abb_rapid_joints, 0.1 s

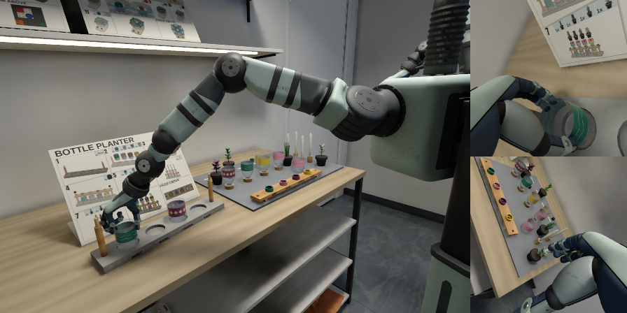R joints 169 -8 -46 121 -69 -34 -42, 389 -235 1132, 1 0 -100, 64 76 1, 81, tips 13 -10 103, 18 89 104, 3 90 105, -11 90 102. L joints 139 54 -57 77 -5 -3 17, 247 775 872, 2 1 -100, -15 -99 -1, 47, tips 13 -6 105, 20 -65 105, 5 -66 105, -8 -36 47. Torso joints 711. Base. Camera -389 629 1218, 93 -25 -28, -28 -96 -5
T_ROB_R: MoveAbsJ [169.4,-8.4,-45.6,121.0,-68.6,-33.8,-41.9], vmax, fine, tool0;
T_ROB_R: g_MoveTo 80.6;
T_ROB_R: Set_thumb [12.5,-10.3,103.3];
T_ROB_R: Set_index [17.7,89.0,104.3];
T_ROB_R: Set_middle [3.3,89.6,105.3];
T_ROB_R: Set_ring [-10.5,89.9,102.2];
T_ROB_L: MoveAbsJ [139.1,53.8,-57.3,76.9,-4.7,-3.0,17.0], vmax, fine, tool0;
T_ROB_L: g_MoveTo 47.1;
T_ROB_L: Set_thumb [12.5,-5.6,104.5];
T_ROB_L: Set_index [19.8,-64.9,105.4];
T_ROB_L: Set_middle [5.2,-65.7,105.2];
T_ROB_L: Set_ring [-8.3,-35.6,47.2];
Set_torso [711.2];
Set_base [0.0,0.0,0.0];

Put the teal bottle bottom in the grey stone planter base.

T_ROB_R: MoveAbsJ [169.4,-8.5,-45.6,121.0,-68.6,-33.8,-41.9], vmax, fine, tool0;
T_ROB_L: MoveAbsJ [138.5,54.2,-56.6,76.7,-4.5,-2.8,17.0], vmax, fine, tool0;
T_ROB_L: g_MoveTo 32.4;
T_ROB_L: Set_thumb [12.9,-20.0,103.7];
T_ROB_L: Set_index [19.1,-57.1,104.4];
T_ROB_L: Set_middle [5.1,-58.8,103.2];
T_ROB_L: Set_ring [-8.3,-35.1,47.6];
